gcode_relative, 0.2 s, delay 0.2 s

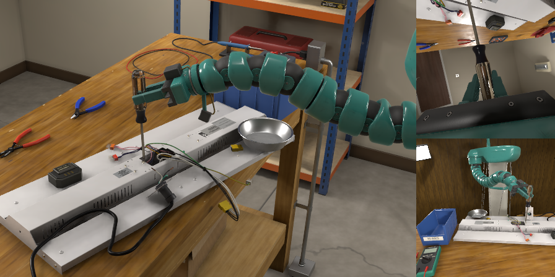R 570 600 226, 40 84 -37, -90 43 0, 25. Camera -632 849 808, 82 -29 -49, -31 -95 3

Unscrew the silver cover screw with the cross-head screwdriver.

G91 G1 X-3.6 Y-4.4 Z0.4 A1.7 B-1.2 C-11.8 S0.4
